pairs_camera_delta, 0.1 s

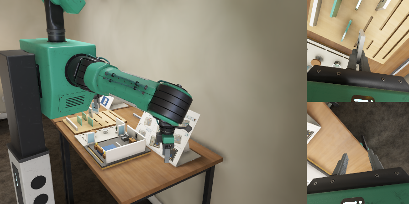R 55 242 1133, -3 94 33, 10 33 -94, 52. L -379 32 1719, 2 94 35, 57 -30 76, 7. Base. Camera 757, 3 -94 -33

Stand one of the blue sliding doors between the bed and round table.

R: position x=+0 y=+0 z=+0 | L: position x=+14 y=+5 z=-36 rotation rx=+0.6 ry=-7.7 rz=-3.8 grip=-7 | base forward=+0 left=+0 turn_left=+0.0
